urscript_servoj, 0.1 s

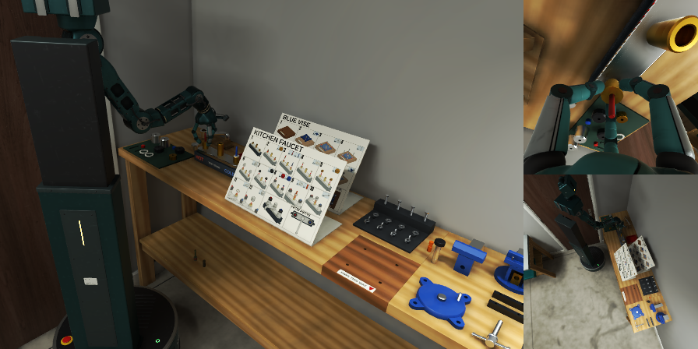R joints 51 22 89 9 -72 166, 401 -371 96, 1 -1 -100, -79 61 -1, 34, tips 0 -20 150, 21 12 152, -28 16 153. Torso joints 833. Base. Camera -1285 -525 791, 89 -6 -45, -4 -100 5
servoj([0.8916, 0.3913, 1.5478, 0.1634, -1.2493, 2.9058])
rq_move(197)
set_thumb([0.000, -0.020, 0.150])
set_index([0.021, 0.012, 0.152])
set_middle([-0.028, 0.016, 0.153])
set_torso([0.833])
set_base([0.000, 0.000, 0.0000])

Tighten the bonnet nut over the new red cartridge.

servoj([0.8874, 0.3858, 1.5527, 0.1616, -1.2558, 2.9117])
rq_move(183)
set_thumb([0.000, -0.026, 0.151])
set_index([0.027, 0.015, 0.152])
set_middle([-0.030, 0.017, 0.153])
set_base([0.000, 0.000, 0.0003])
